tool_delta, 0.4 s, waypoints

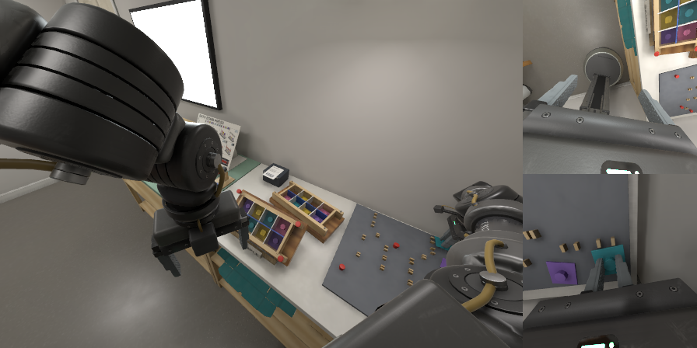R 751 652 400, 0 100 0, 53 0 85, 20. L -90 306 164, 0 100 0, 91 0 40, 110. Base. Camera 1545, 0 60 80, 100 0 0

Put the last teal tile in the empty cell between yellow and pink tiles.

R565486454500501504480 L500500500 B500500500
